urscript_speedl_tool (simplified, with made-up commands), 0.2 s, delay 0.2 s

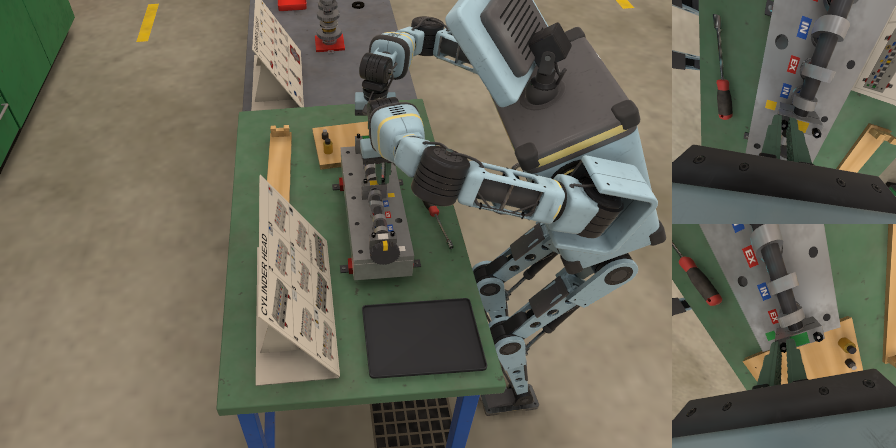R 71 1057 1369, -1 100 -1, -100 -1 4, 9. L 84 1058 1174, 1 100 0, -99 1 -11, 9. Base. Camera 1229, -3 72 69, 100 4 0

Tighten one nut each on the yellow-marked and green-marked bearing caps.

right: speedl(in_tool([-0.001, -0.002, 0.000, -0.01, -0.02, 2.18]), a=5)
right: rq_move(255)
left: speedl(in_tool([0.000, 0.000, 0.000, 0.00, 0.01, 1.57]), a=5)
left: rq_move(255)
set_base([0.000, 0.000, 0.00])
